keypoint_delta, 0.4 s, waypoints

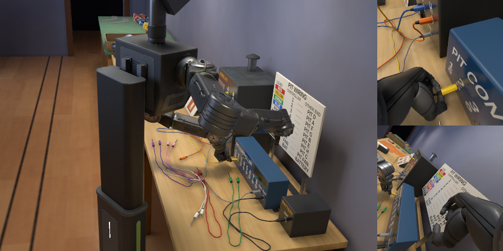R 361 648 1320, 12 94 32, 35 -34 87, 13, tips 14 21 91, 14 58 92, 6 37 62, -8 34 56, -18 33 50. L 251 959 1681, 57 78 -26, 20 -44 -88, 0, tips 14 -32 89, 16 -45 90, 5 -37 53, -8 -35 48, -18 -34 43. Base. Camera 994, 2 42 91, 100 -5 0

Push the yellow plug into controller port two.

R499500500500501495503498503t500500500i500499500m500500499r500500499l500500500 L501514522512458452512474453t503486492i503513491m500500500r499499499l500500500 B500500500
